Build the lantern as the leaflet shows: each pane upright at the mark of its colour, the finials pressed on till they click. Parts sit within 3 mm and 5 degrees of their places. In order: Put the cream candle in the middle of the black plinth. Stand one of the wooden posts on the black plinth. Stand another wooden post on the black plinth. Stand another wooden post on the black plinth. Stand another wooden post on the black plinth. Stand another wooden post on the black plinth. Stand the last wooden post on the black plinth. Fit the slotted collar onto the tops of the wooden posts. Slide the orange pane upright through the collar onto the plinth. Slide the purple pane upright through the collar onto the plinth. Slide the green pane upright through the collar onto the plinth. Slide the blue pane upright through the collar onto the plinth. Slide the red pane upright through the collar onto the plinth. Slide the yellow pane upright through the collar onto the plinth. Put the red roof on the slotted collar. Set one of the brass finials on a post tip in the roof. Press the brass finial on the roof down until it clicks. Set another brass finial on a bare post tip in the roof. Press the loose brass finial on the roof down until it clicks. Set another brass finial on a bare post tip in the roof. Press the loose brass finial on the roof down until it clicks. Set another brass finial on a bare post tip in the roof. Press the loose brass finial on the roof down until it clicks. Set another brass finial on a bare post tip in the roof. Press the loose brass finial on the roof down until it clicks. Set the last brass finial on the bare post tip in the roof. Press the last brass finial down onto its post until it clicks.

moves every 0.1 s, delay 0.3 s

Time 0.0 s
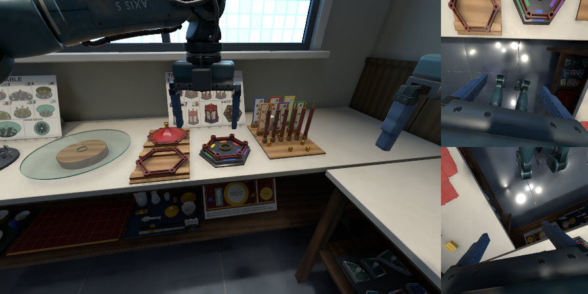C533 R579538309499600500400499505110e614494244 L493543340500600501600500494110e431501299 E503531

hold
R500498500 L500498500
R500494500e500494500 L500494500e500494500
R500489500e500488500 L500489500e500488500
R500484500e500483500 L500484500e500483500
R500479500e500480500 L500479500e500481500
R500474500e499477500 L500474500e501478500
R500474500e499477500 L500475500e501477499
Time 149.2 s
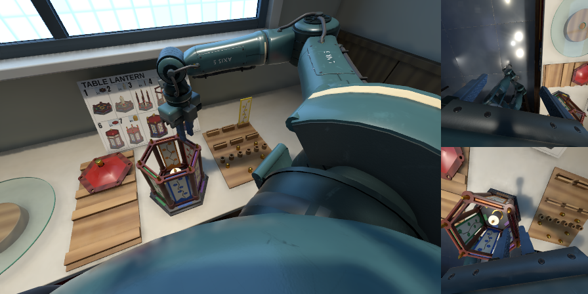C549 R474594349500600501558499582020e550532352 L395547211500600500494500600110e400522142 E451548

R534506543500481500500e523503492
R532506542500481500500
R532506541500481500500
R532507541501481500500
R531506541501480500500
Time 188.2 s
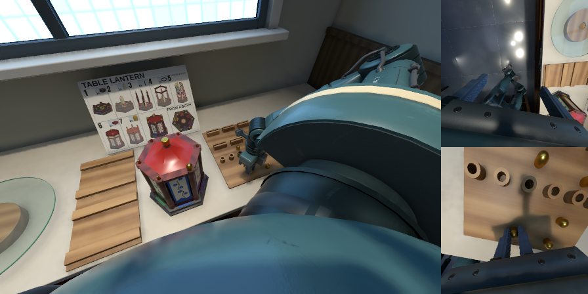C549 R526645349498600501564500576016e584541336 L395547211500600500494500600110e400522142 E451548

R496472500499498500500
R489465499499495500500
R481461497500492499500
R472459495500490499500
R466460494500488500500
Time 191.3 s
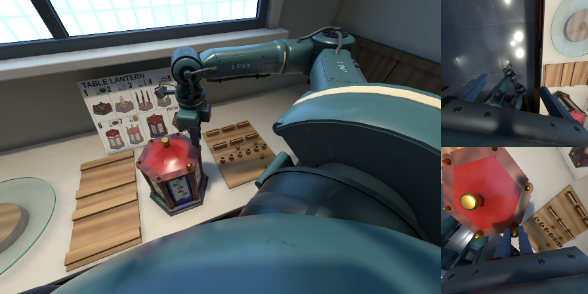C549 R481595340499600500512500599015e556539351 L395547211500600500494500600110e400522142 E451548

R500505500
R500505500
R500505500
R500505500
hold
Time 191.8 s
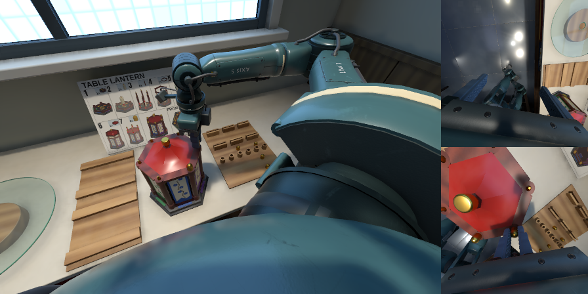C549 R481598340499600500512500599015e556539351 L395547211500600500494500600110e400522142 E451548

R500500500
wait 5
R501500500500500500510
hold
hold
hold
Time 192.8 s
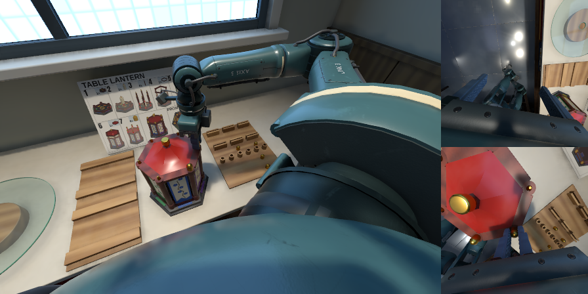C549 R481598340499600500512500599015e556540351 L395547211500600500494500600110e400522142 E451548

hold
R500496500
R500490500
R500487503
R500489506
R501493510
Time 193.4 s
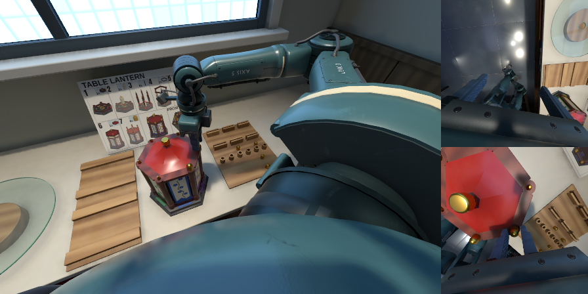C549 R481597340499600500512500599025e557539351 L395547211500600500494500600110e400522142 E451548

R501497511
R501502507
R501506503
R501507500
R500507500
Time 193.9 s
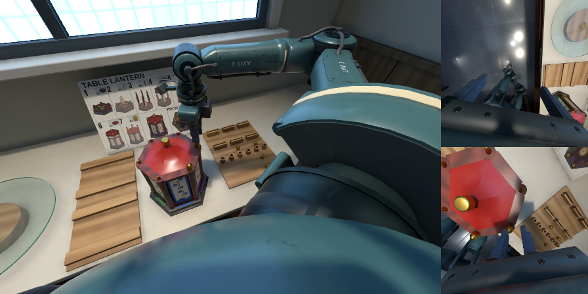C549 R481593344499600500512500599025e557539351 L395547211500600500494500600110e400522142 E451548

R501510500
R501511500
R502511500
hold
hold
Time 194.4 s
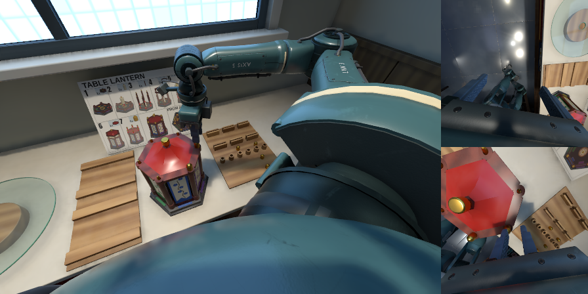C549 R481595345498600500512500599025e558539351 L395547211500600500494500600110e400522143 E451548

R502500501500500499506
R503492503500502499500
R510496511501507499500
R520508519501512499500
R526523523501515500500
R525531524500517500500
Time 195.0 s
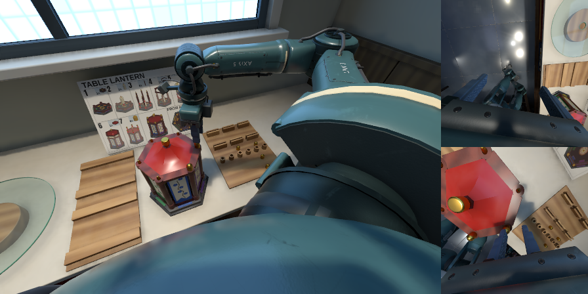C549 R482593345499600499514501599031e560539350 L395547211500600500494500600110e400522142 E451548

R524533523500518500500
R523532521500518500500
R523530520501518500500
R523530521501518500500
R522530521500518500500
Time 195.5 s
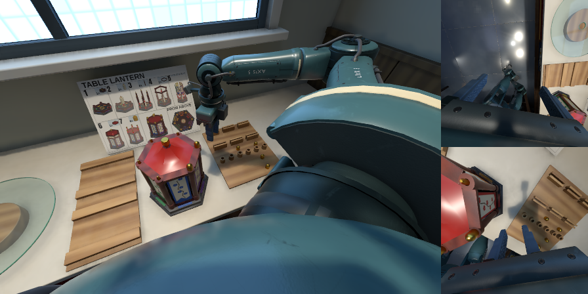C549 R494606357499600500542501591031e570541345 L395547211500600500494500600110e400522142 E451548

R522531521500518500500
R522532522501518500500
R523531522501518500500
R522529520500516500500
R519526518500513500500
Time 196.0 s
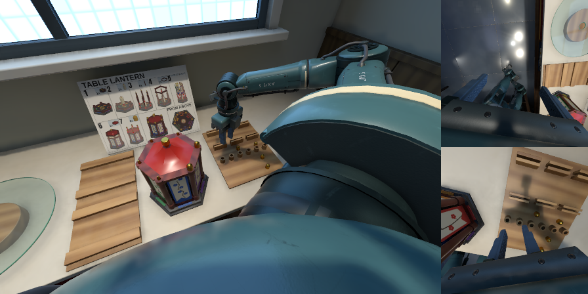C549 R506623369499600500570501571031e573543343 L395547211500600500494500600110e400522142 E451548

R515521514501510500500
R511516511501507500500
R507509506
hold
hold
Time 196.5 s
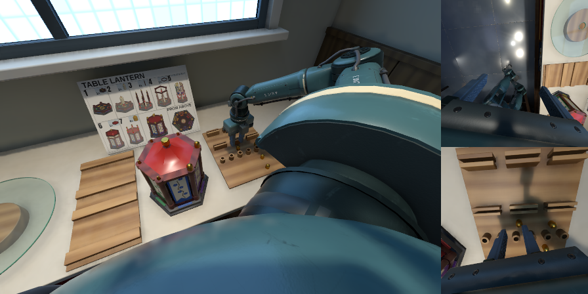C549 R515637378499600500585501552031e572545344 L395547211500600500494500600110e400522142 E451548

hold
R499507498
R499515497499501500500
R500518497
R500514499500500500500e493501504
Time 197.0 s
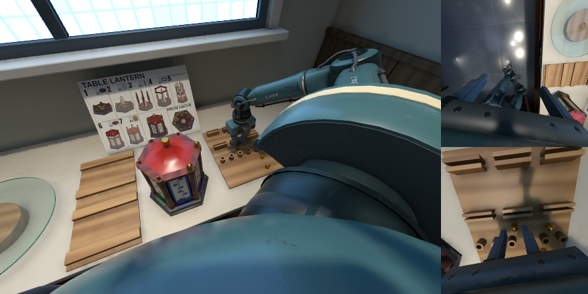C549 R516639379498600500586501551031e572546344 L395547211500600500494500600110e400522142 E451548

R500508500
hold
hold
hold
R500500500500500500468
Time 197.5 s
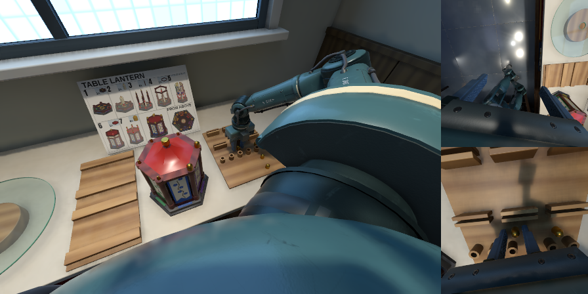C549 R516645378499600500586501550031e569547345 L395547211500600500494500600110e400522142 E451548

hold
hold
hold
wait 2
R500498500
R500489500
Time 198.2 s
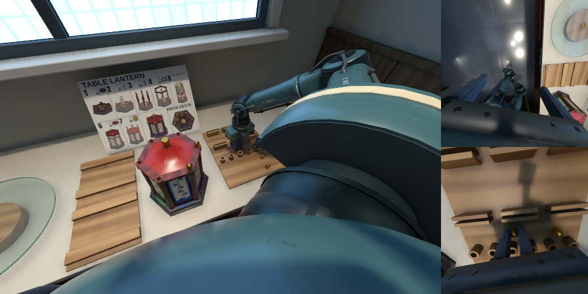C549 R516645378499600500587501550016e569547345 L395547211500600500494500600110e400522142 E451548

R499478500
R498466499500501500500
R497458497
R494452494500501500500
R490450490499502500500
R485451484
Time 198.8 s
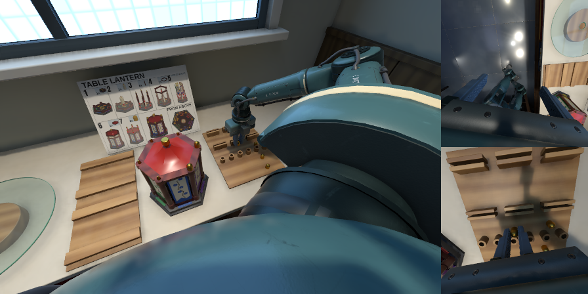C549 R515632378498600500587501550016e574543342 L395547211500600500494500600110e400522142 E451548

R482454480499502500500
R478458475
R474462471500502500500
R470467468
R468471466499502500500
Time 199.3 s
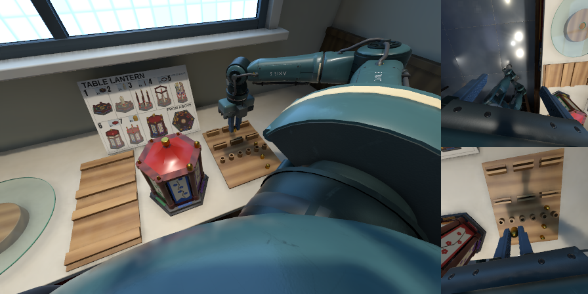C549 R508606369498600500588501547016e578540340 L395547211500600500494500600110e400522142 E451548

R467476464
R466479462499502500500e473495515 Le500500500
R465482461
R465484460500502500500
R465486460
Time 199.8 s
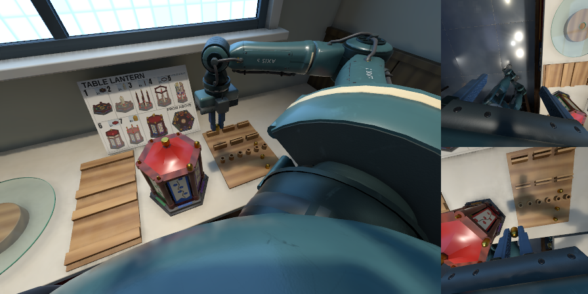C549 R492592350499600500590501544016e568539346 L395547211500600500494500600110e400522142 E451548

R464486460499502501500
R464487460e452491510
R465489459500501500500
R465493460500502500500
R467499462
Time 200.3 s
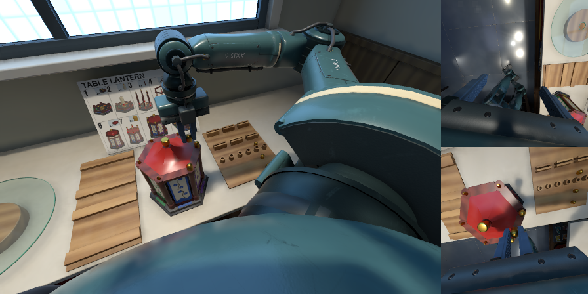C549 R474584329499600500591501541016e546536353 L395547211500600500494500600110e400522142 E451548

R474510471
R483520480500501501500
R492524490
R498521497
R501512500
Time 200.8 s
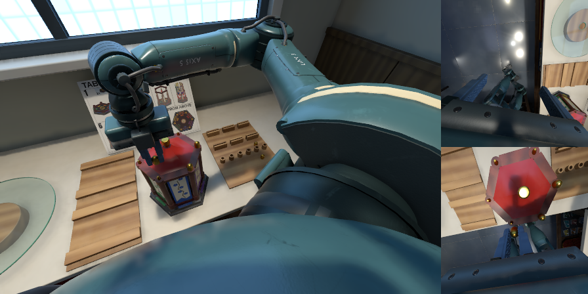C549 R460586312499600501592501539016e523536354 L395547211500600500494500600110e400522142 E451548

hold
R500500500
hold
hold
R500502502500500499500
R499503503
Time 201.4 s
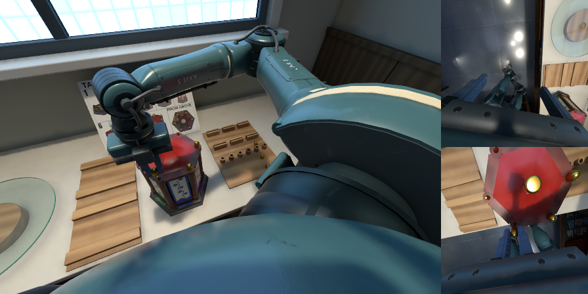C549 R459592311498600501592501539016e522538354 L395547211500600500494500600110e400522142 E451548

R499504502
R500505500
R500506500
R500506500
R500506500
R500506500
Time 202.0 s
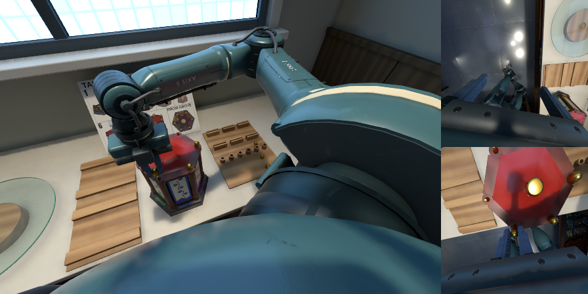C549 R459594311499600501592501539016e522540354 L395547211500600500494500600110e400522142 E451548

R500506500
R500505500
R500505500
R500505500
R500504500
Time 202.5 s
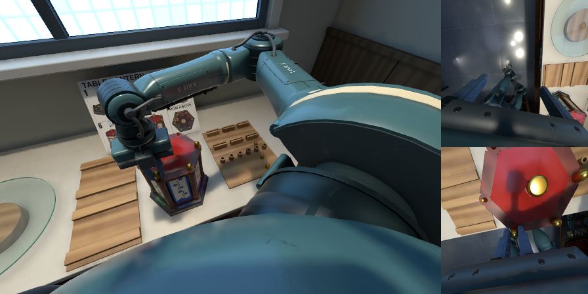C549 R459597311499600501592501539016e522541354 L395547211500600500494500600110e400522142 E451548

hold
R500500500
hold
hold
hold
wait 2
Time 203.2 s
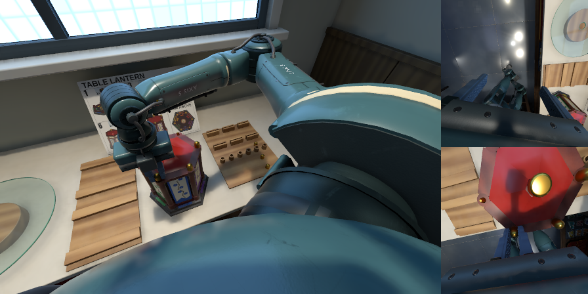C549 R459598311499600501592501539016e522542354 L395547211500600500494500600110e400522142 E451548

R500500500500500500510
R500500500499500500509
hold
R500500501500500500500
R500498500
R500493500
R501489500
R504488502
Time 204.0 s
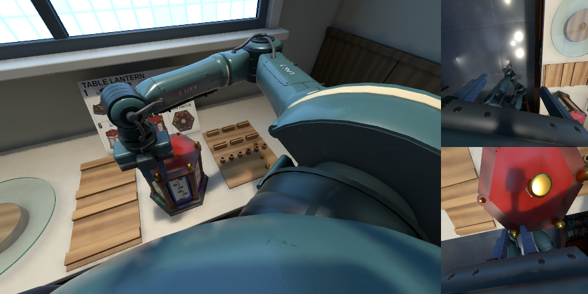C549 R459598312499600500592501539025e522542354 L395547211500600500494500600110e400522142 E451548

R507490503
R509494504
R509499504
R505503502
R502506500
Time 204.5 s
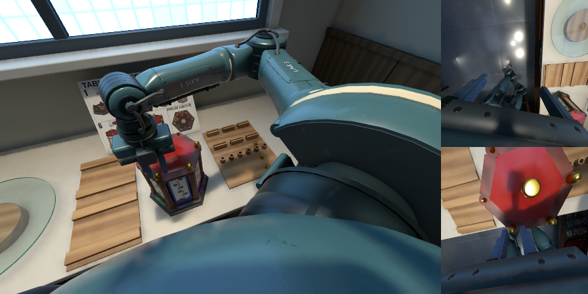C549 R461593312499600500592501539025e525540354 L395547211500600500494500600110e400522142 E451548

R500507500
R500507500
R501509500
R501511500
hold
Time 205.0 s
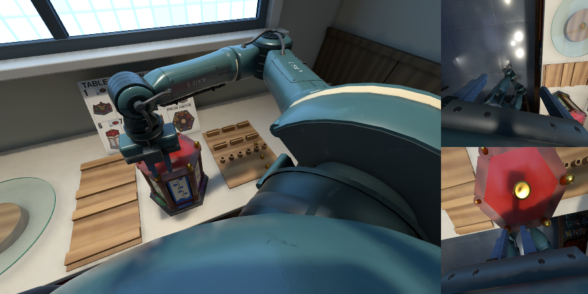C549 R462595313498600500592501539025e527540354 L395547211500600500494500600110e400522143 E451548

hold
hold
hold
R502499500500500498507
R503487502
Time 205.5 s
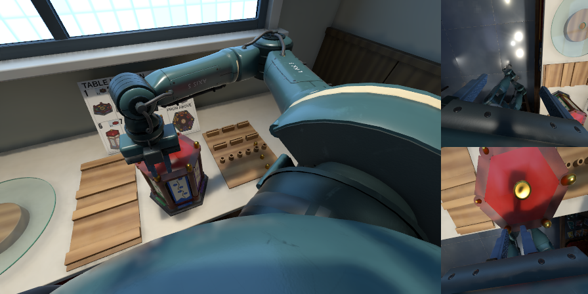C549 R462595313497600500592503539025e527541354 L395547211500600500494500600110e399522143 E451548

R505472507
R511465514
R521476526
R530492536
R534506541500499500500
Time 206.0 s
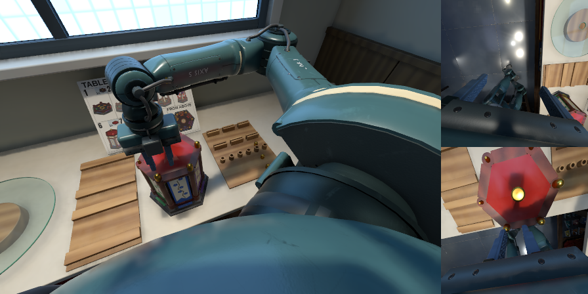C549 R465585316498600500592501539032e531537354 L395547211500600500494500600110e400522143 E451548

R535514540
R536519538500499499500
R537521536
R540522532
R542522528
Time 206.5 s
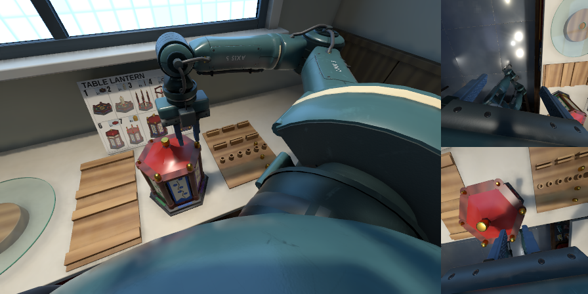C549 R481588336499600500592501540032e556539351 L395547211500600500494500600110e400522142 E451548

R545521523501499500500
R547521520
R548521514
R549521510
R550521506e534496468
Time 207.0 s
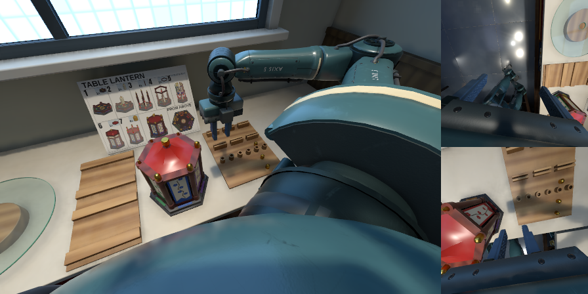C549 R504600350499600500591501541032e579540339 L395547211500600500494500600110e400522142 E451548

R550523504500499500500e530497467
R547527503
R544532502
R537538502500500499500
R530540501501499499500
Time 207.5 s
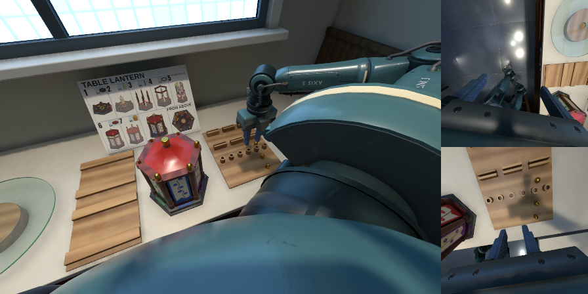C549 R529612354498600500591502542032e596537323 L395547211500600500494500600110e400522142 E451548

R521539501
R513536500
R506529500
R502522500
R501512500
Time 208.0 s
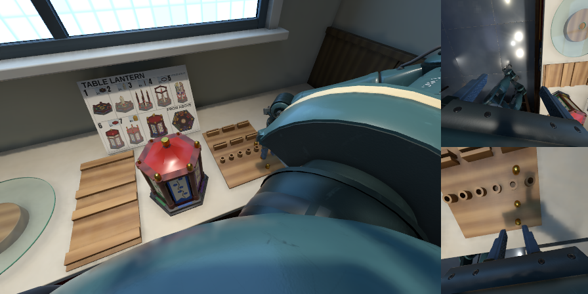C549 R543632355499600500590501543032e597535322 L395547211500600500494500600110e400522142 E451548

hold
hold
hold
R501508499
R502515498
R502517498
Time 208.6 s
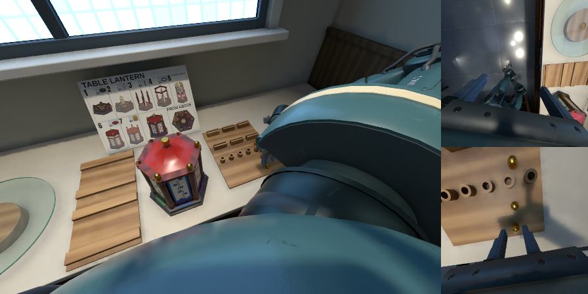C549 R543638355499600500590501543032e595536324 L395547211500600500494500600110e400522142 E451548

R502514499
R501508500
hold
hold
R500500500500500500468
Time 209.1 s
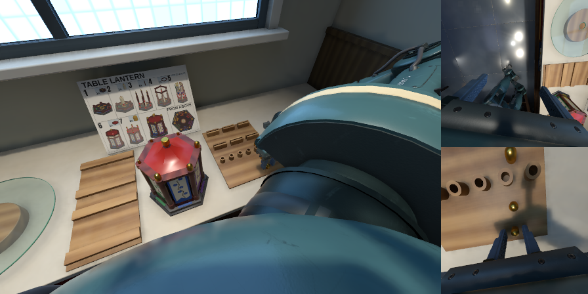C549 R544645354499600500591501542032e592537328 L395547211500600500494500600110e400522142 E451548

hold
hold
hold
hold
hold
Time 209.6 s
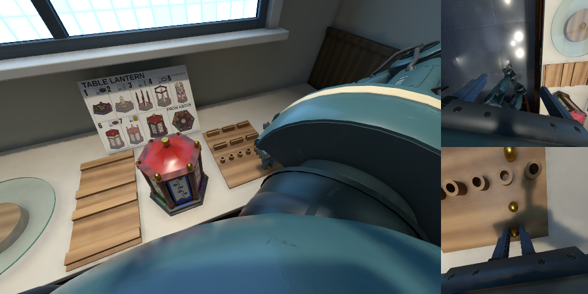C549 R544645354499600500591501542016e592537328 L395547211500600500494500600110e400522142 E451548

R500498500
R499488500e506500493
R498477500e511499486
R492468500500498500500
R484463502500497500500
R472462504499496500500
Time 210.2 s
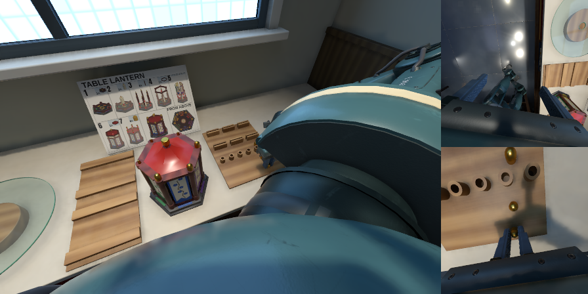C549 R544641354499600500590501543016e594537325 L395547211500600500494500600110e400522142 E451548

R462464505499495500500
R455468505500494500500
R452472505500493500500
R451474505500493500500
R450475505500493500500
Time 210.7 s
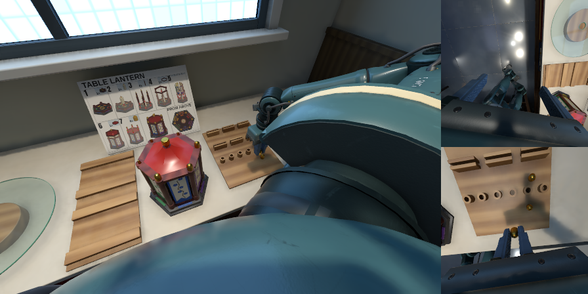C549 R529621356499600500587501550016e593537327 L395547211500600500494500600110e400522142 E451548

R450476504500494500500
R450476502500494500500
R450475499500493501500
R450475497500493501500e461498523
R451475496500493500500e458494522
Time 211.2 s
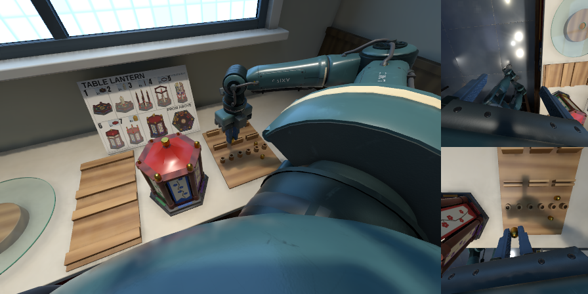C549 R503608358499600500580500560016e576541341 L395547211500600500494500600110e400522142 E451548

R451475494500493500500
R451476491500493501500
R451475489500493501500
R452476488500493500500
R452477487500494500500
